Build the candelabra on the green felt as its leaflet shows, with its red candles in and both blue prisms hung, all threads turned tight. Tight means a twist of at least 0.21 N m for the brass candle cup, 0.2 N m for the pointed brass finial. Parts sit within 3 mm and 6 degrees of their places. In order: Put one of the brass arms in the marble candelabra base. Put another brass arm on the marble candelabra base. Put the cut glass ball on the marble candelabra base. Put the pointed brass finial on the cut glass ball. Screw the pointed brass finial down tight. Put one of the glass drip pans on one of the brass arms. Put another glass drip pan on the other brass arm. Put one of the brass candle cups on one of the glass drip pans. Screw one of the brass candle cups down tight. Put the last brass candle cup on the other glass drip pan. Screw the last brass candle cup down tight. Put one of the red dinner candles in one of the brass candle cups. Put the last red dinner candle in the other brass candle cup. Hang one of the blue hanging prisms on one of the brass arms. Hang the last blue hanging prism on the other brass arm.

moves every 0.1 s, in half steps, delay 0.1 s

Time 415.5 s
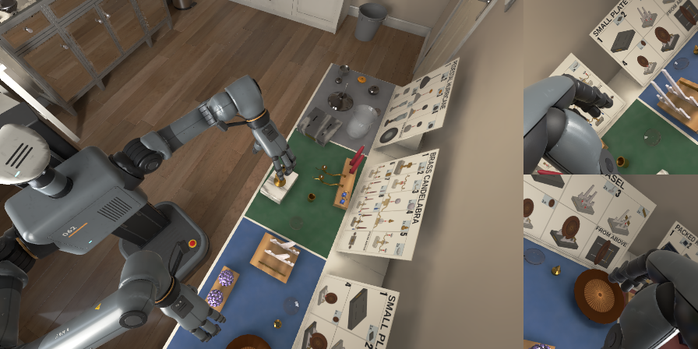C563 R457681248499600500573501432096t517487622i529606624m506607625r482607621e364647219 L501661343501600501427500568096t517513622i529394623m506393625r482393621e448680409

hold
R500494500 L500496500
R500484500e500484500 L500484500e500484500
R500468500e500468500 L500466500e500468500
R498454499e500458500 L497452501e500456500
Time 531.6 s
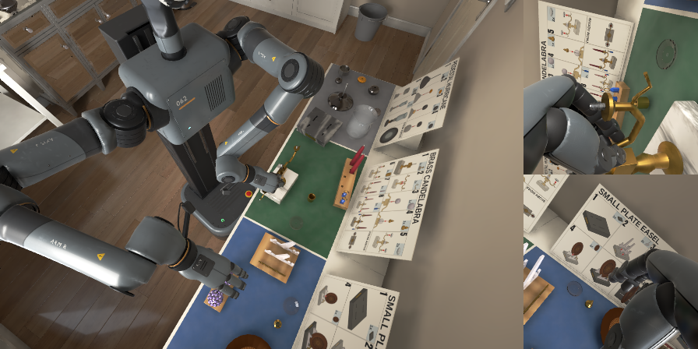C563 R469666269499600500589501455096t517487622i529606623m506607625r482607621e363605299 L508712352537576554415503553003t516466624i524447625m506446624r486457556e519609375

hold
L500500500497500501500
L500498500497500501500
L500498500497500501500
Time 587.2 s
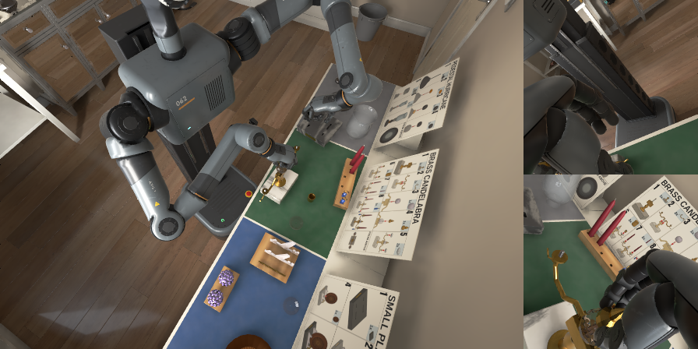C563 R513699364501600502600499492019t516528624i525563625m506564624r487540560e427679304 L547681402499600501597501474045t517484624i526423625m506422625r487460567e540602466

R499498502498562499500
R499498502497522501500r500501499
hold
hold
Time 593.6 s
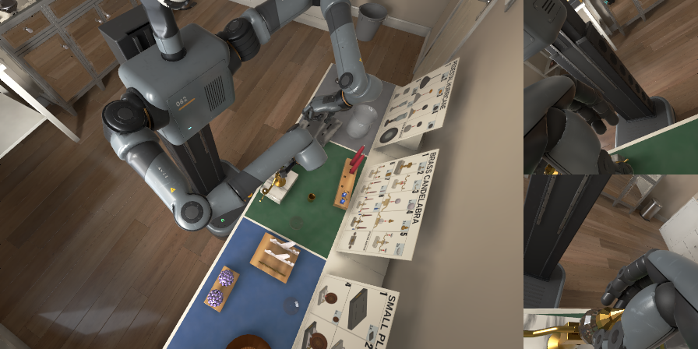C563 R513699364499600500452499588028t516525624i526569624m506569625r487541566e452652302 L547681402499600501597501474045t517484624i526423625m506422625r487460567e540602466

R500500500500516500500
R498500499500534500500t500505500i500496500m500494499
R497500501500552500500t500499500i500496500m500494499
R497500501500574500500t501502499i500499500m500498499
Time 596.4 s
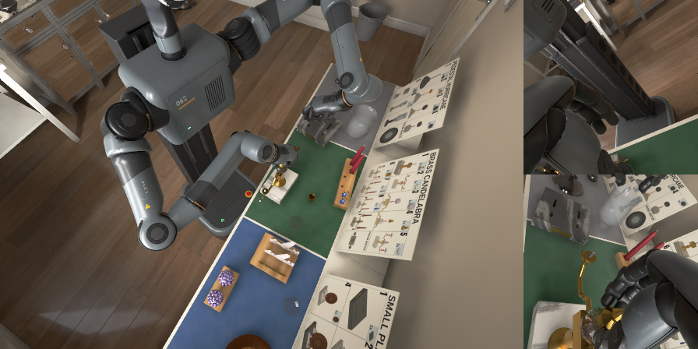C563 R513699365499600501585500553026t516525624i525568624m506567625r486543556e426662292 L547681402499600500597501474045t517484624i526423625m506422625r487460567e540602466

R502500496502392501500r500499505e557460505
R501498498501392503500t500501500r500499506
R500496500501390503500r500499505
R502496501501390503500r500499505
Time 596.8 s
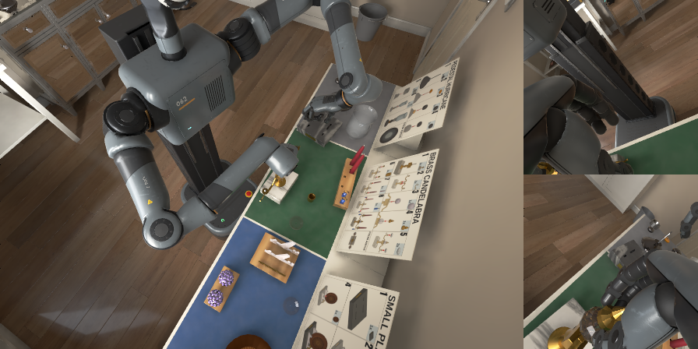C563 R513700364499600500520500598028t516524624i525568624m506569625r487542560e437652292 L547681402499600501597501474045t517484624i526423625m506422625r487460567e540602466

R501500503501398503500r500499504
R499500502499436502500r500499503
R498498499499476502500i500500501r500500502
Rr500500501
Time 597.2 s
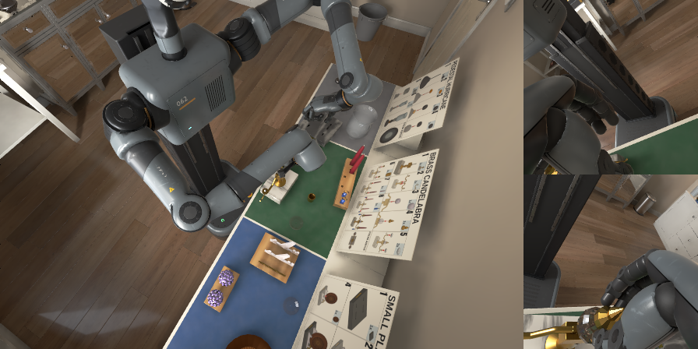C563 R514699364499600500454499589027t516525624i525568624m506569625r487540566e452650301 L548681402499600500597501474045t517484624i526423625m506422625r487460567e540602466

Rm500499499
hold
hold
R499500502499506502500t500506500i499493499m500496500
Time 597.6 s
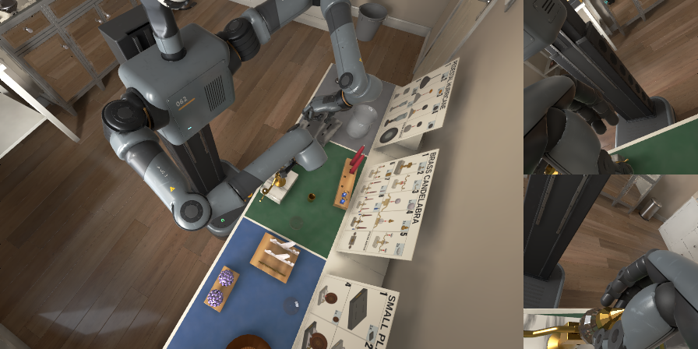C563 R513699364498600500453499588027t516525624i525568625m506568624r487540566e453650301 L547681402499600501597501474045t517484624i526423625m506422625r487460567e540602466

R500500500500516500500
R498500499500532500500t501500500i499494500m500496501
R498500499500552500500i500500499m500495500
R500502500498576499500m500495500
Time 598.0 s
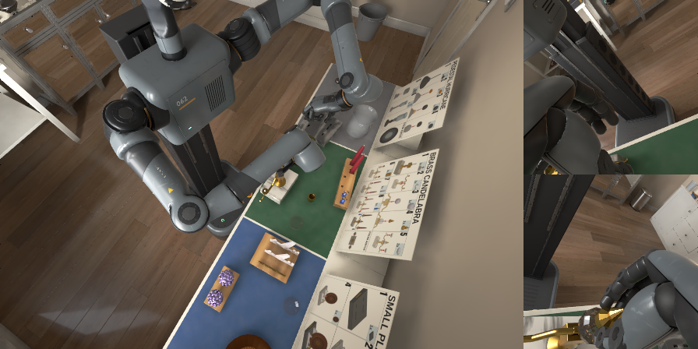C563 R513699364498600500464499593021t516527624i525564625m506565625r487540566e450650299 L548681402499600500597501474045t517484624i526423625m506422625r487460567e540602466

R500502500499594497500t500508498i500497499m500499499
R499500497501602498500t500513497i499494499m500498498r500500498
R499500497503604499500t501516497i499492499m500496498r500500497
R498500499501602498500t502514497m500494497
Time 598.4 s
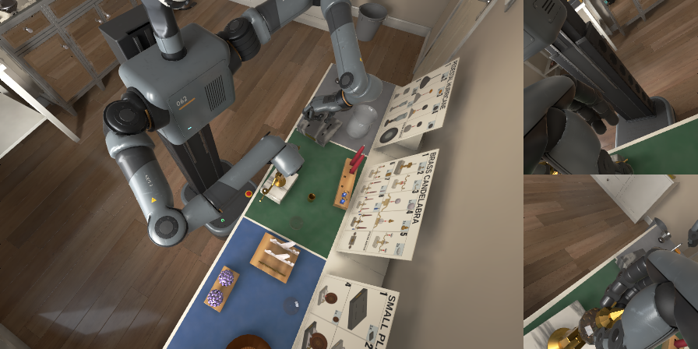C563 R513699364498600500529500596020t516527623i525564625m506564625r487540566e436652291 L547681402499600500597501474045t517484624i526423625m506422625r487460567e540602466

R499500502499602497500t502512497r500500497
R499502502501604498500i499491497r500500497
R499500502501604498500
R499500502499604497500i499492498m500494498r500500497
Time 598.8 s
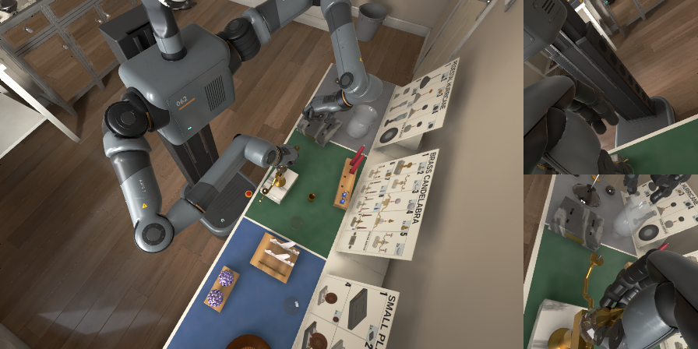C563 R513699364499600502588500548019t516529624i525564625m506564624r487540562e426660290 L548681402499600500597501474045t517484624i526423625m506422625r487460567e540602466

R501500503499604497500
R502500501498604499500
R500500500498598499500r500501498
R500498500498562499500
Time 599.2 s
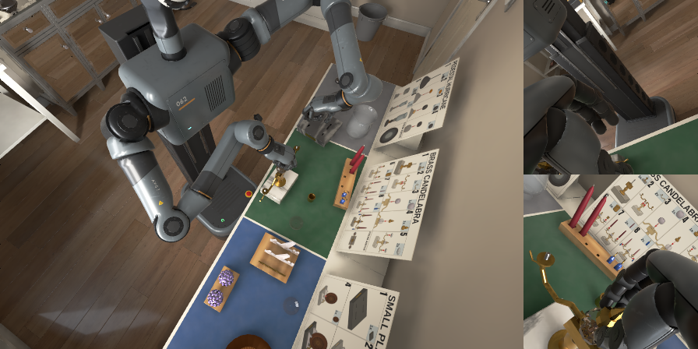C563 R513699364501600503596500473019t516528624i525564625m506564625r487540559e432674302 L547681402499600501597501474045t517484624i526423625m506422625r487460567e540602466

hold
Rt503513497r500501499
R500498500497500501500
Rt502509498i500494498m500496498r500501499
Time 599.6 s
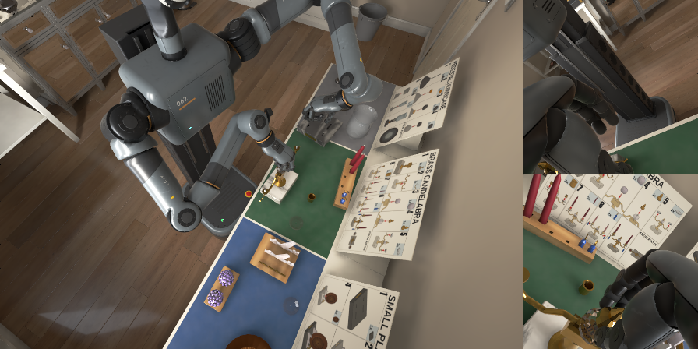C563 R513699364502600502585499448019t516528624i525563625m506564625r487542558e437678308 L548681402499600501597501474045t517484624i526423625m506422625r487460567e540602466

hold
R499500502500496500500t501507499i500496499m500497499
R500500500500482500500t501503500i500499500m500499500
R498500499499462502500t500499500i500501500m500501500
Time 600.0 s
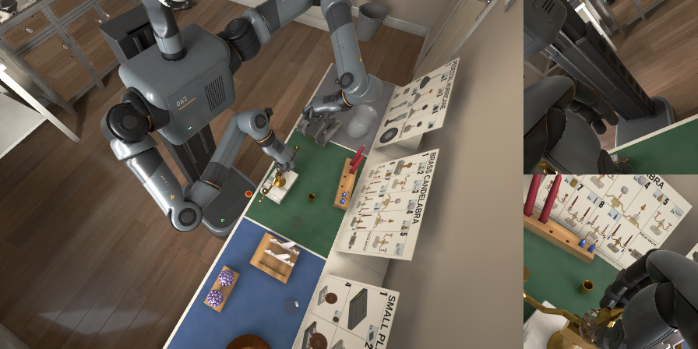C563 R513699364502600501586499449019t516528624i525564625m506564624r486543557e437677308 L548681402499600500597501474045t517484624i526423625m506422625r487460567e540602466

R497500501499432502500i500501500e462464447
R497500501500404500500t499498500i500502500m500502500
R498500499500392500500t500498500i500502500m500502500
R499500497502392501500t500497500i500503500m500503500
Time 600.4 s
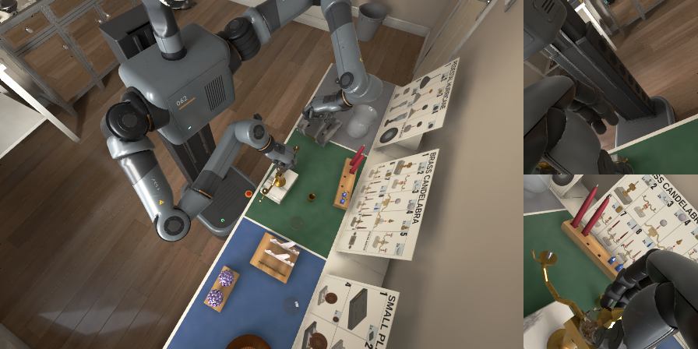C563 R513699365500600501600500495023t516526624i525566625m506566625r486543557e430670298 L548681402499600500597501474045t517484624i526423625m506422625r487460567e540602466

R499500497502394501500t500498500
R500498500502396501500i500502500r500499501
R501498498501398503500t500501500r500499505
R503498499501398503500t501501500r500498506
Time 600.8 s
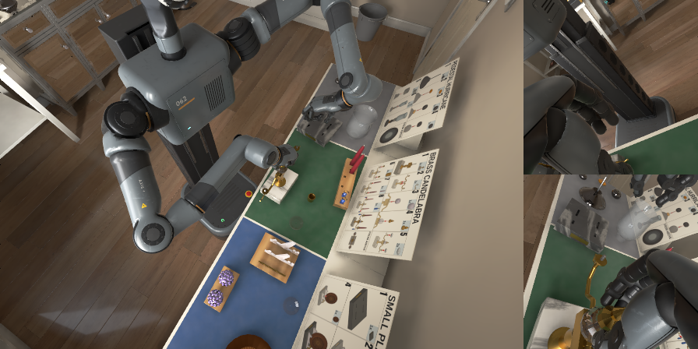C563 R513700364499600500573500568028t516524624i525568625m506569625r486542557e428655289 L547681402499600501597501474045t517484624i526423625m506422625r487460567e540602466

R502498501502394501500r500498506
R500498500502392501500r500499505
R499498502501390503500r500500504
R501498503500392504500
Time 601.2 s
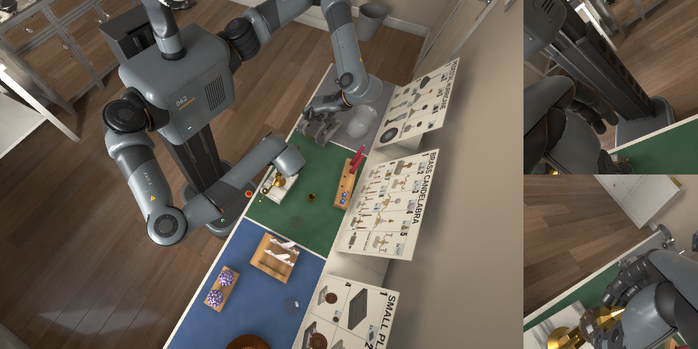C563 R513700364500600500504500600028t517524624i526569625m506569625r487540564e441648292 L547681402500600501597501474045t517484624i526423625m506422625r487460567e540602466

R499498502500426504500
R499498502499470502500
R498500499
hold
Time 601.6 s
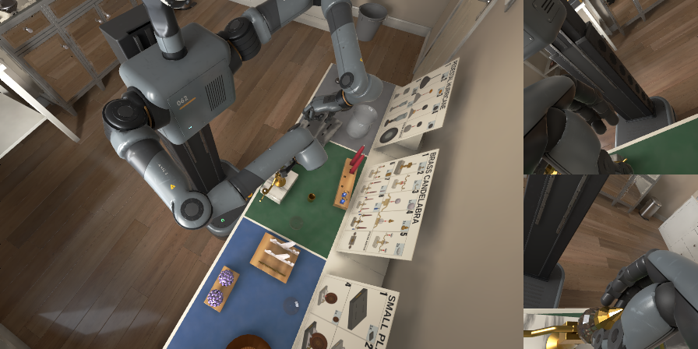C563 R513699364498600500452499588028t517524624i526569625m506569625r487540566e453647301 L548681403499600500597501474045t517484624i526423625m506422625r487460567e540602466

hold
hold
R499500502500506500500t500506500i499493500m500495500
R500500500500516500500m500494500
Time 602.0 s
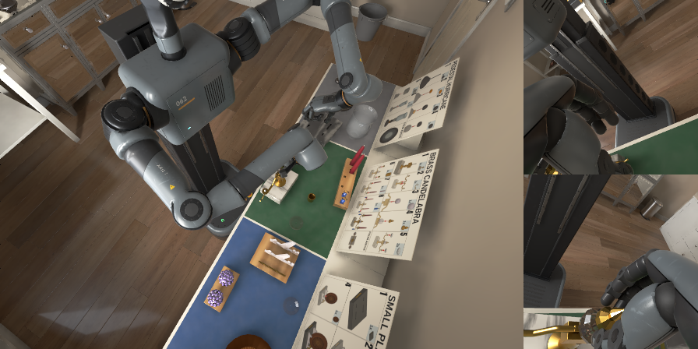C563 R513699364498600500452499588028t517524624i526569625m506569625r487540566e453647301 L547681402499600501597501474045t517484624i526423625m506422625r487460567e540602466

R498500499500534500500t500502500i499492500m500494500
R498500499500552500500i500497499m500494500
R498500499500574500500t501506498i500495498m500498499
R499502497501594498500t502512497i500495498m500497498r500500499
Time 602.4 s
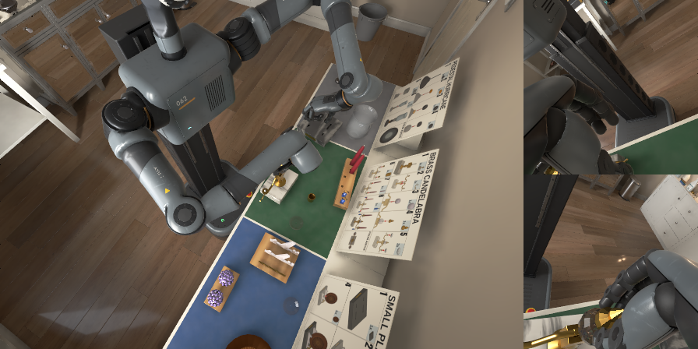C563 R513699364498600500475500597021t516526624i525563626m506563625r487540566e448648297 L547681402499600500597501474045t517484624i526423625m506422625r487460567e540602466

R499502497501602498500t502516496i499493498m500496497r500500497
R498500499501604498500i499492498m500494497
R498500499501602498500i499491498r500500497
R499500502501600498500r500500497
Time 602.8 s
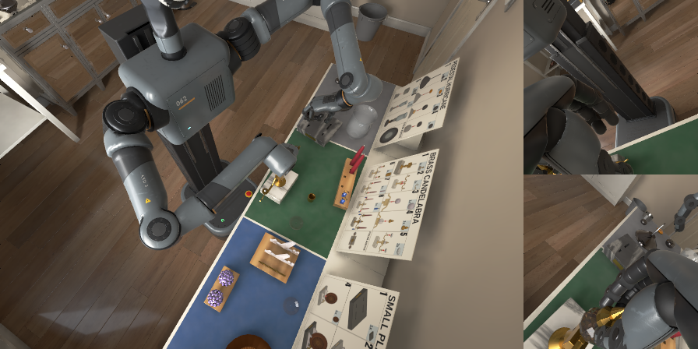C563 R513700364498600500547501589018t516529624i525564625m506564625r487540564e433649289 L547681402499600500597501474045t517484624i526423625m506422625r487460567e540602466

R499500502501600498500
R499500502499602497500r500500497
R499500502499604497500
R500500500499606497500t503513497r500501497
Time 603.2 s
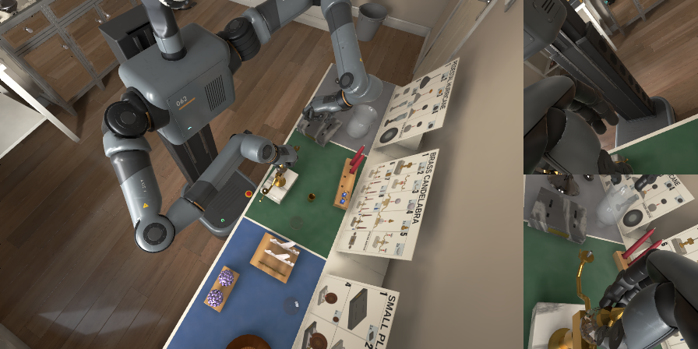C563 R513699364499600502594500533018t516529624i525564626m506564625r487540561e427660291 L548681402499600501597501474045t517484624i526423625m506422625r487460567e540602466

R502500501499606497500
R500498500498600499500
R500498500498564499500r500501498
R499498502498524499500
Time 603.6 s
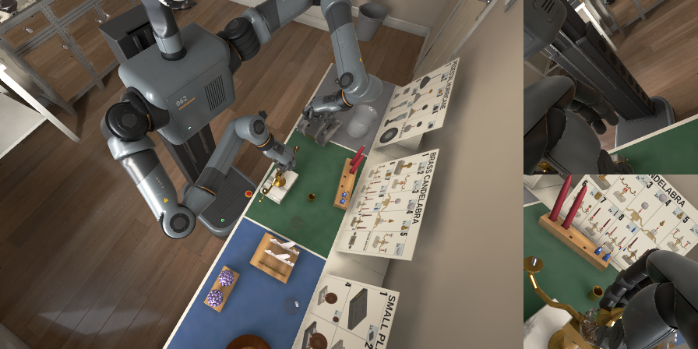C563 R513699364501600502590500457018t516528624i525563626m506564624r487541558e436673304 L547681402499600501597501474045t517484624i526423625m506422625r487460567e540602466

hold
hold
R500498500497482501500t503511497i499493498m500495498r500501500
R499500502497460501500t501504499i500497499m500498499r500501500e480476465
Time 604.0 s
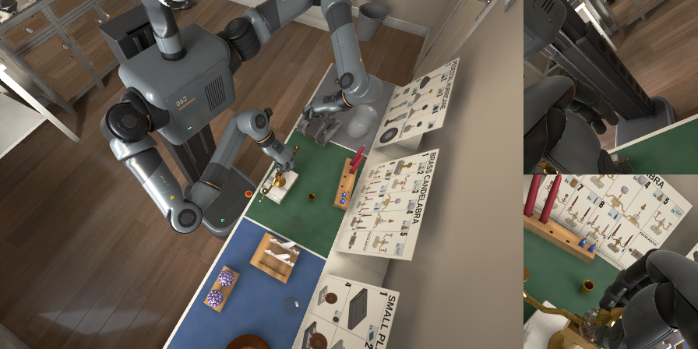C563 R513699364502600502585499448018t516528624i525563626m506564624r487542556e438675307 L548681402499600501597501474045t517484624i526423625m506422625r487460567e540602466

R497500501500430500500t499500500i500501500m500501500r500499500
R498500499501406503500t499499500i500501500m500502500r500499500
R498500499499394502500t500498500i500502500m500502500
R498500499500392500500t500498500i500502500m500502500e471426446
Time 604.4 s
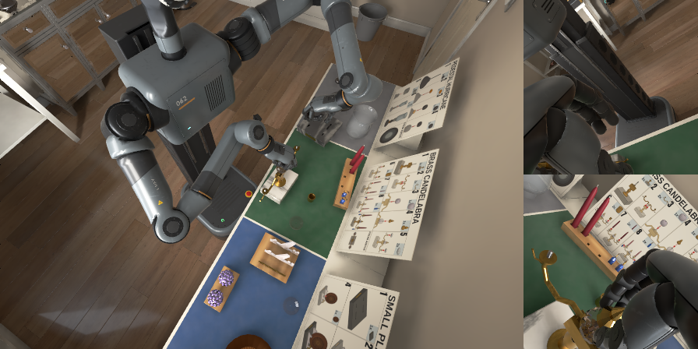C563 R513699364500600501600500494022t516527624i525565626m506565625r487542556e431667297 L547681402499600500597501474045t517484624i526423625m506422625r487460567e540602466

R498498499502394501500t500496500i500504500m500504500r500500501
R501498498502396501500t501498500i500504499m500504500r500499505
R502500496502398501500t501499500i500502499r500499505
R502500496501402503500t501501500m500499500r500499505e549462508
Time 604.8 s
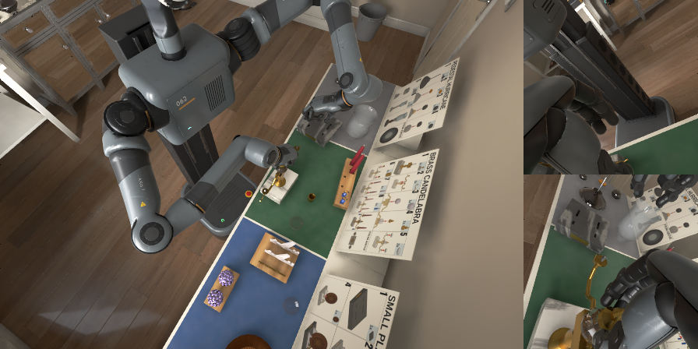C563 R513700364500600500573500568029t516524624i525569626m506569625r487542558e429651288 L547681402499600501597501474045t517484624i526423625m506422625r487460567e540602466

R502498501501400503500r500499505
R501498503501394503500r500499505
R499498502501390503500i500499500
R499498502500390504500
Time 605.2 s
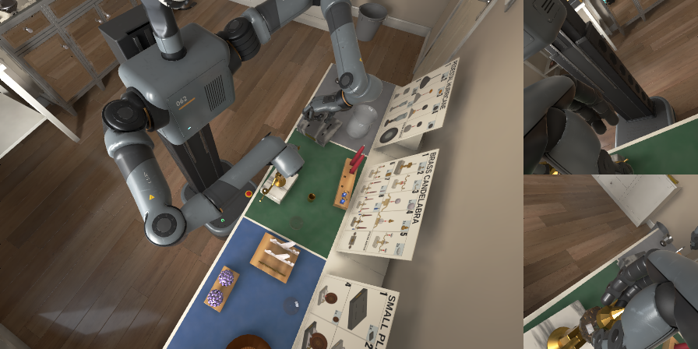C563 R513700364499600500506500600028t517525624i526569625m506568625r487540565e441646292 L547681402500600501597501474045t517484624i526423625m506422625r487460567e540602466

R499498502498422504500
R499498502499466502500
hold
hold
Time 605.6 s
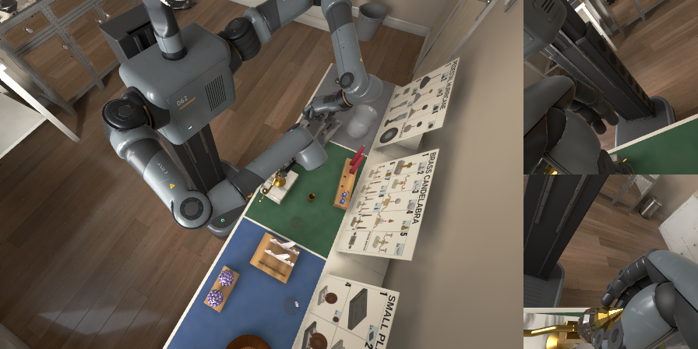C563 R513700364499600500452499588027t517525624i525568625m506568625r487540566e453645300 L548681403499600500597501474045t517484624i526423625m506422625r487460567e540602466

hold
hold
R502500501499508502500t500505500i500496500m500496500
R500500500500516500500t500506500i500495500m500495500
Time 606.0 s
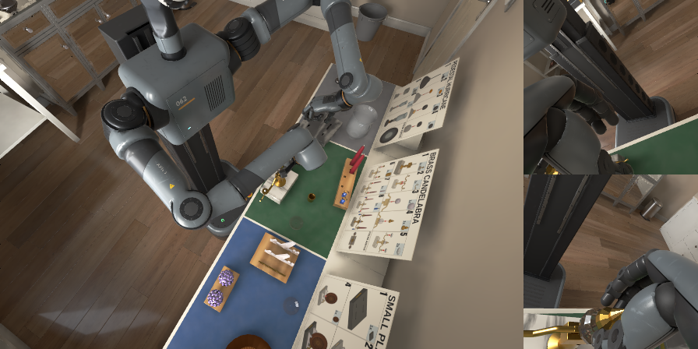C563 R513699364499600500452499588027t517525624i525568625m506568625r487540566e454645300 L547681402499600501597501474045t517484624i526423625m506422625r487460567e540602466

R498500499500532500500t500503500i499495500m500495500
R498500499500552500500t500500499m500495500e460496467
R498500499501576498500i500500499m500497500
R498500499501594498500t501508498i500497499m500498499
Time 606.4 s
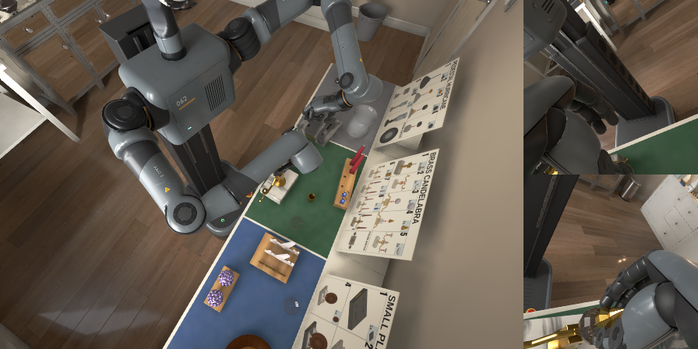C563 R513700364498600500475500597021t516526624i525564625m506564625r487540566e449645296 L548681402499600500597501474045t517484624i526423625m506422625r487460567e540602466

R499502497501600498500t501513498i500495499m500497498r500501498
R499502497501600498500t502516497i499493499m500495497r500500497
R497502501501596498500t502514497m500494497
R499500502501594498500t502512497i499492498m500493497r500500497
